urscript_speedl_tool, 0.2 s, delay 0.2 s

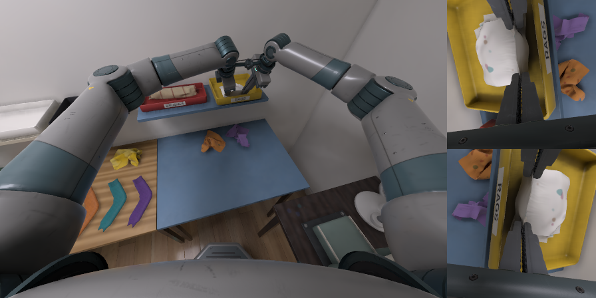R 112 415 704, -29 86 42, -22 -49 84, 4. L 19 412 682, 5 86 51, 21 49 -84, 3. Base. Head 0 52. Camera 807, 0 79 62, 100 0 0

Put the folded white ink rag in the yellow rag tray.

speedl(in_tool([-0.001, 0.024, 0.007, 0.00, -0.01, -0.01]), a=5) # right
rq_move(199) # right
speedl(in_tool([-0.003, -0.025, 0.008, 0.00, 0.01, -0.01]), a=5) # left
rq_move(200) # left
set_base([0.000, 0.000, 0.00])
set_head([0.00, 0.00])
